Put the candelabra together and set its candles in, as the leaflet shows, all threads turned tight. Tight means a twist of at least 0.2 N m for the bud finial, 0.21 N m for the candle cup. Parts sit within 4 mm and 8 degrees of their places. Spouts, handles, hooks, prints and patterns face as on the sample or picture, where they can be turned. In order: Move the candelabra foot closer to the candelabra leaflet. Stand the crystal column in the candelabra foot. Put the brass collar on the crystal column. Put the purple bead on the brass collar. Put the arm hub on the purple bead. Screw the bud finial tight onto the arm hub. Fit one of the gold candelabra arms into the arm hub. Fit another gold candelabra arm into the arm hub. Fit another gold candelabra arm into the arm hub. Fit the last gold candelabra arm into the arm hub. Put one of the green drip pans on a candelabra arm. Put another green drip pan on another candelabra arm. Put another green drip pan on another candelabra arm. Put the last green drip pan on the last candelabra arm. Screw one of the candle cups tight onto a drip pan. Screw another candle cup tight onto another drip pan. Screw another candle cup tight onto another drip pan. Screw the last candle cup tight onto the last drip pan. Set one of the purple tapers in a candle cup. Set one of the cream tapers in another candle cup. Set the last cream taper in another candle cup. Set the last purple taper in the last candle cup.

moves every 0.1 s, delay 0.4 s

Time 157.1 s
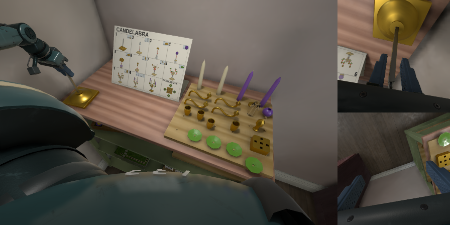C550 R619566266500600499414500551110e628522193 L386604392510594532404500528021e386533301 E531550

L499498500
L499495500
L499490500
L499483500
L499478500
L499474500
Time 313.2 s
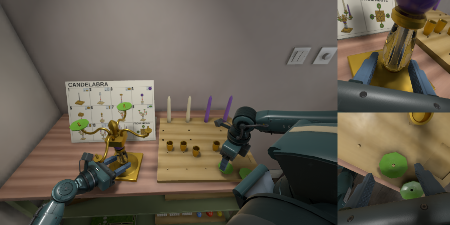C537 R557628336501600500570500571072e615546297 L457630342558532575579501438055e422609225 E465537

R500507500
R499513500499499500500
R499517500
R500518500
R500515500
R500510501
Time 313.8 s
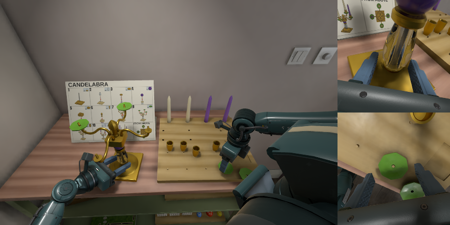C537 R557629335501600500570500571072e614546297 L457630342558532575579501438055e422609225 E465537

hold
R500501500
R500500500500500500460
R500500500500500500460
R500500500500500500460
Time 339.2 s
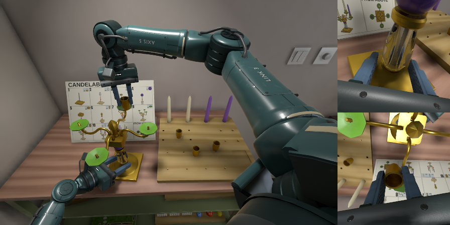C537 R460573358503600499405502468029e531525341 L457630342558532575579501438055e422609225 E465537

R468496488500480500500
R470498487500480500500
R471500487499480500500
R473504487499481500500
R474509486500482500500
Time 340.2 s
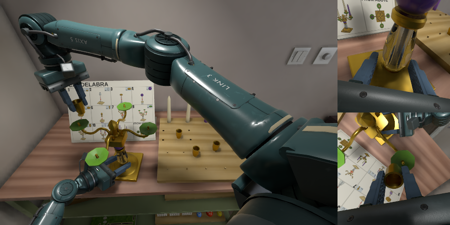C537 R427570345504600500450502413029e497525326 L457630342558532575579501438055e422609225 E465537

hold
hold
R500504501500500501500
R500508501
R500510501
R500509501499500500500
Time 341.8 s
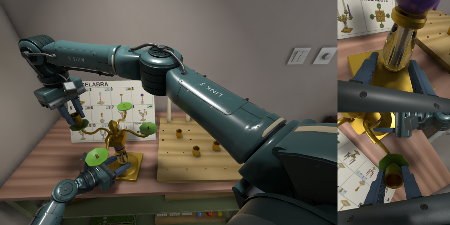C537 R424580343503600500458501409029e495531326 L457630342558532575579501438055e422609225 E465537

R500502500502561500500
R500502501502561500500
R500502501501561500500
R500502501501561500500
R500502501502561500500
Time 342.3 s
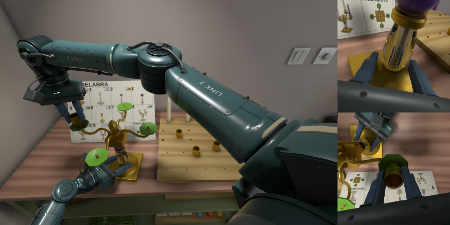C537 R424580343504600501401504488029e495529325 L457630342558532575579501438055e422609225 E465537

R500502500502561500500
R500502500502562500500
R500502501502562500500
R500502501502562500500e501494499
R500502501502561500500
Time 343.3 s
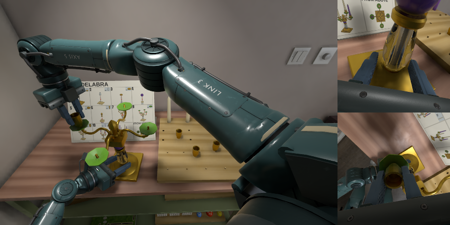C537 R424580343505600499551498586029e494527324 L457630342558532575579501438055e422609225 E465537

R500502501502561500500
R500502501501561500500
R500502501501561500500
R500502501502561500500
R500502501502561500500
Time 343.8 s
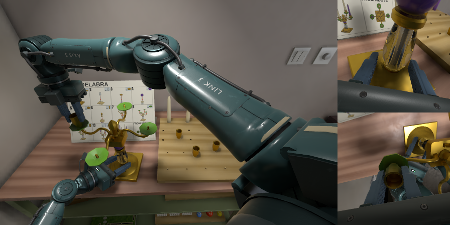C537 R424580343504600499600496492029e494525324 L457630342558532575579501438055e422609225 E465537

R500502501502557500500
R500502501501536501500
R500502500500514501500
hold
hold
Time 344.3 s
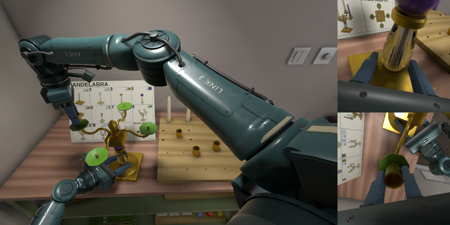C537 R424580343503600500537498407029e495523323 L457630342558532575579501438055e422609225 E465537

R500502501500500500513
hold
hold
hold
R499500500500495501500
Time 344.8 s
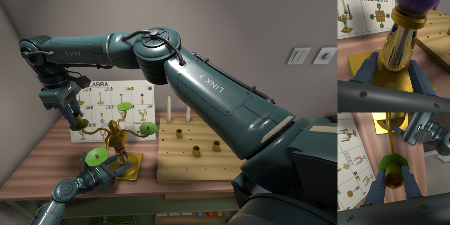C537 R424580343503600500505500400029e495523323 L457630342558532575579501438055e422609225 E465537

R499500500499475501500
R500500501498454500500
R500501501498443500500
R500501500498441500500
R500501500499441500500
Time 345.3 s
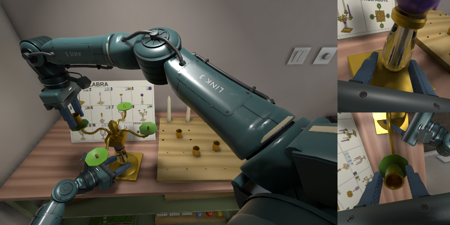C537 R424581343502600500507500400042e495523324 L457630342558532575579501438055e422609225 E465537

R500500500499441501500
R500501500498441501500
R500501501498440500500
R499501501498440500500
R499500501498440500500
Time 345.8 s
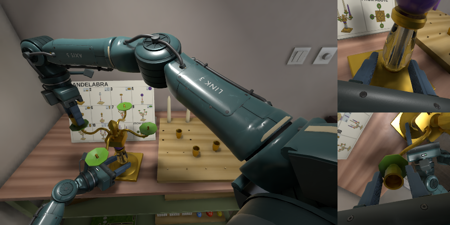C537 R424580343503600499586497450042e495525324 L457630342558532575579501438055e422609225 E465537

R500500500498441501500
R500501500498441501500
R500501501499440501500
R500501501499440500500
R500500501498441500500
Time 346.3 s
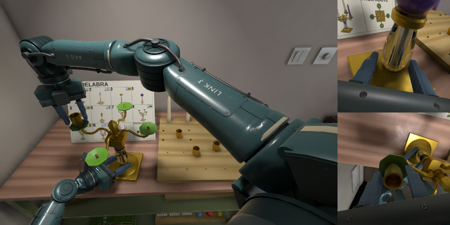C537 R424581343504600498585497553042e494527324 L457630342558532575579501438055e422609225 E465537

R500500500498440500500
R499500501498440501500
R500501501498440501500
R500501501498440500500e501498500
R500501500498440500500
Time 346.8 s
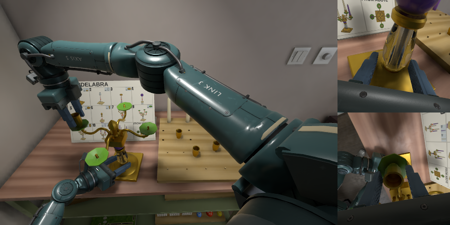C537 R424581343505600500493501600042e494529324 L457630342558532575579501438055e422609225 E465537

R499500500498440501500
R500500501498441501500
R500500501499440500500
R500501501499440500500
R499501500498441500500
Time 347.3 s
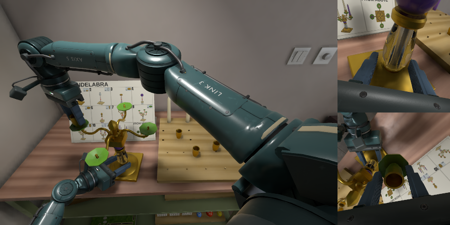C537 R424581343504600501408504539042e495529325 L457630342558532575579501438055e422609225 E465537

R500501501498445500460
R500500501499465500460
R500500501499486500464
hold
R500500500500500500500
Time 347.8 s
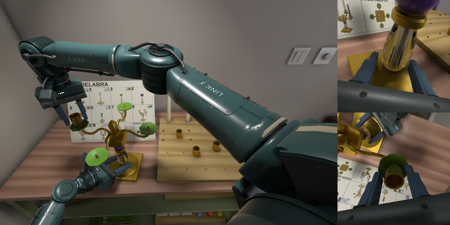C537 R424581343503600501422503437042e495530326 L457630342558532575579501438055e422609225 E465537

hold
hold
R500500501501524500500
R500500501501549500500
R500501500501559499500
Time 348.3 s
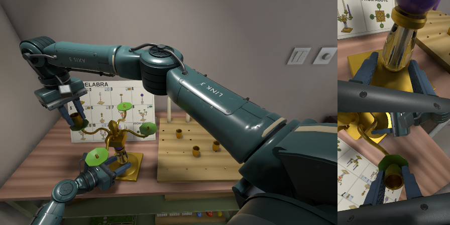C537 R424581343503600500446502416030e496530326 L457630342558532575579501438055e422609225 E465537

R500501500501559499500
R500501500502560499500
R500500501502560500500
R500501501502559500500
R500501501501559500500
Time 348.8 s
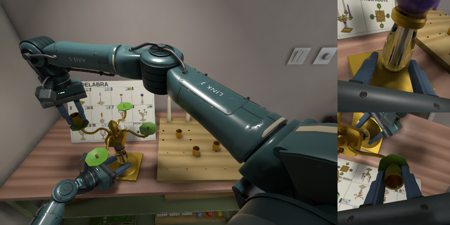C537 R424581343503600501415503448030e495530326 L457630342558532575579501438055e422609225 E465537

R500501500501560500500
R500501500502560500500
R500501500502559499500e499494497
R500501501501560499500
R500501501501560500500
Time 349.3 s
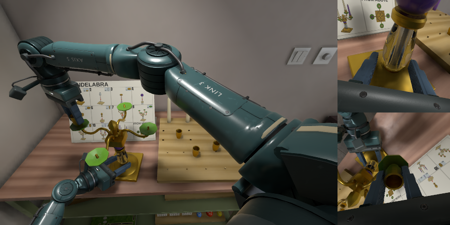C537 R424581343504600501414503551030e494529325 L457630342558532575579501438055e422609225 E465537

R500501501502560500500
R500501501502559500500
R500501501502560500500
R500501501502559500500
R500501500502560500500
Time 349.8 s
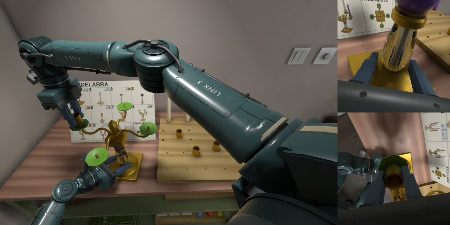C537 R424581343505600499517500599030e494528324 L457630342558532575579501438055e422609225 E465537

R500501500501560500500
R500501501501560500500
R500501501502560500500
R500501501502559500500
R500501501502559500500
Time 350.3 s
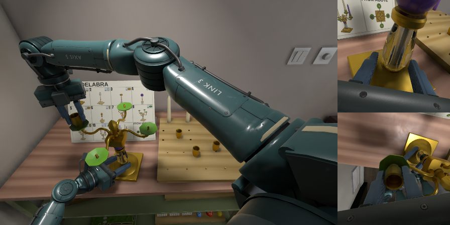C537 R424581343504600499595496532030e494526324 L457630342558532575579501438055e422609225 E465537

R499501501501560500500
R499501500501560500500
R499501500502556500500
R500500500501535500500
hold
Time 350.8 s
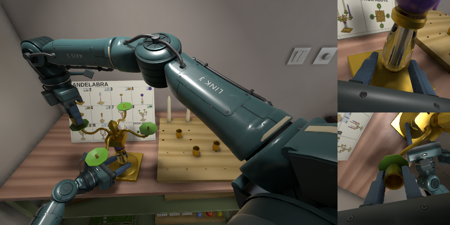C537 R424581343503600499572497431030e495525324 L457630342558532575579501438055e422609225 E465537

R500500501500502500500
hold
hold
R499500501500500500513
hold
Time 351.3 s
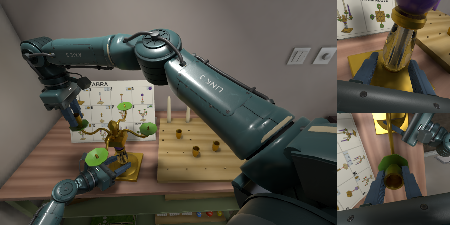C537 R424581343503600500506500400030e495523324 L457630342558532575579501438055e422609225 E465537

R500501500
hold
R500501501500496500500
R500500501499476500500
R500500501498454500500
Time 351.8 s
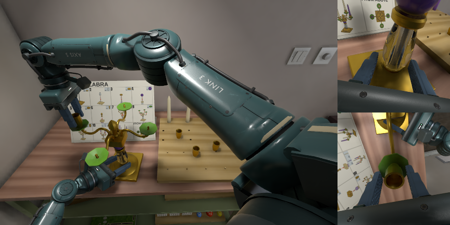C537 R424581343502600500505500400043e495523324 L457630342558532575579501438055e422609225 E465537

R500501501498443501500
R500501500498441501500
R500500500499441500500
R499500501499440500500
R499501500498440500500
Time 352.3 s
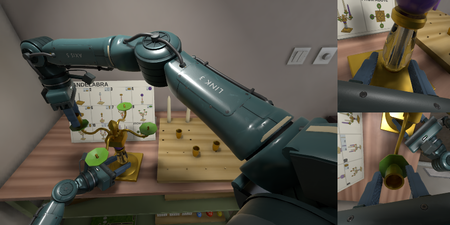C537 R424581343503600499548498412043e495524324 L457630342558532575579501438055e422609225 E465537

R500501500498440500500
R500500501498440501500
R500500501498441501500
R500501501498441500500
R500501500498440500500
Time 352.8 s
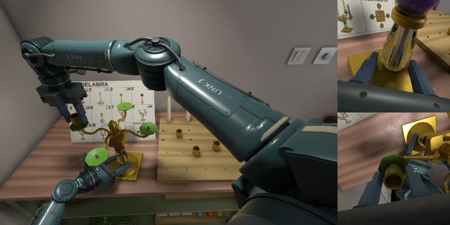C537 R424581343504600498600496501043e495527324 L457630342558532575579501438055e422609225 E465537

R500501500498440501500
R500500501498440501500e501498500
R500500501499441501500
R499500500499440501500
R500501501498441500500
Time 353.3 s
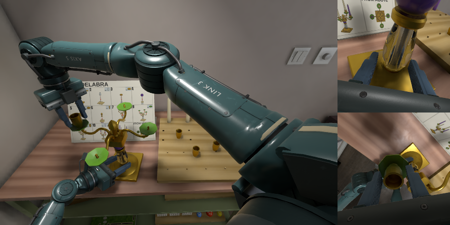C537 R424581343505600499545499589043e494528324 L457630342558532575579501438055e422609225 E465537

R500501501498440500500
R499500501498440500500
R500500501498441500500
R500500500498441500500
R500501501498440501500
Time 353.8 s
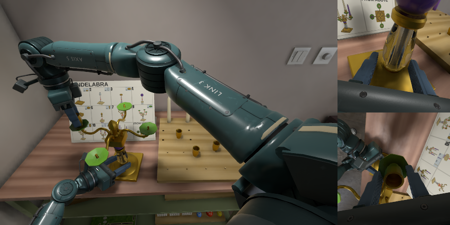C537 R424581343504600500442502582043e494528325 L457630342558532575579501438055e422609225 E465537

R499501501498440501500
R499501500498441501500
R500500500499441500500
R500500501499445500460
R500500501499464500460
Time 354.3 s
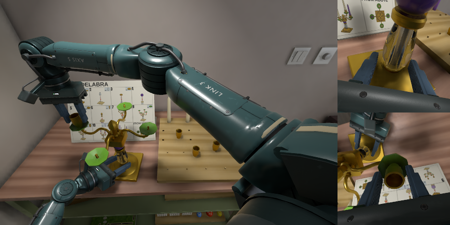C537 R424581343503600501401503486043e495530325 L457630342558532575579501438055e422609225 E465537

R500501501499486500460
hold
R500501500500504500500
R500501500501523500500
R500501501501543500500
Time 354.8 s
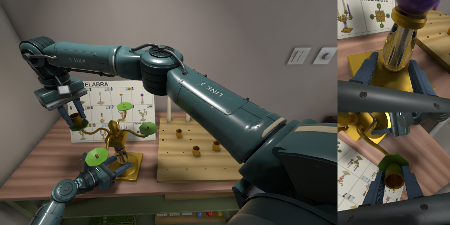C537 R424581343503600500445502416030e496531326 L457630342558532575579501438055e422609225 E465537

R500501501501553500500
R500501501501554499500
R500501500501555499500
R500501500502555500500
R500501500502555500500e500495499
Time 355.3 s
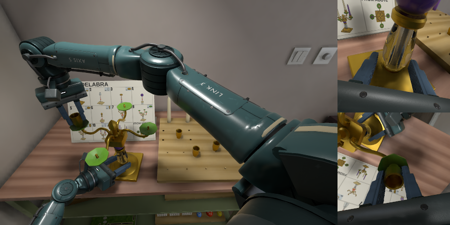C537 R424581343503600501417503445030e495530326 L457630342558532575579501438055e422609225 E465537

R500501501501555500500
R500501501501555500500
R500501500501555500500
R500501500502555500500
R500501501502555500500
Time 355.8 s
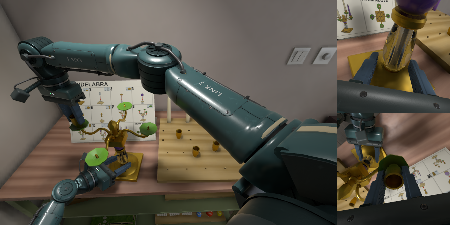C537 R424581343504600501409504540030e495529325 L457630342558532575579501438055e422609225 E465537

R500501501501555500500
R500501501501555500500
R500502500502555500500
R500502500502555500500
R500502501501555500500
